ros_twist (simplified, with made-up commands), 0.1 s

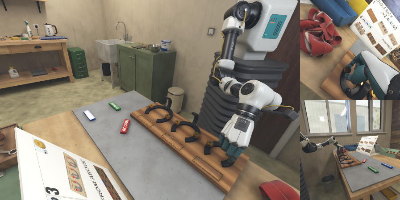R 531 -385 56, -1 0 -100, 72 -70 0, 10, tips 14 29 125, 15 64 126, 7 44 71, -10 42 62, -21 41 56. Base. Camera 828 -711 447, -86 10 -50, 9 99 5

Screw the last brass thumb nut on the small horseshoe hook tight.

twist: {linear: {x: 0.000, y: 0.000, z: 0.000}, angular: {x: 0.00, y: 0.00, z: 0.00}}
gripper: {position: 0.017}
thumb: {thumb_x: -0.036, thumb_y: 0.000, thumb_z: 0.000}
index: {index_x: 0.029, index_y: -0.004, index_z: 0.000}
middle: {middle_x: 0.000, middle_y: 0.000, middle_z: 0.000}
ring: {ring_x: 0.000, ring_y: 0.000, ring_z: 0.000}
little: {little_x: 0.000, little_y: 0.000, little_z: 0.000}
cmd_vel: {linear: {x: 0.000, y: 0.000}, angular: {z: 0.00}}
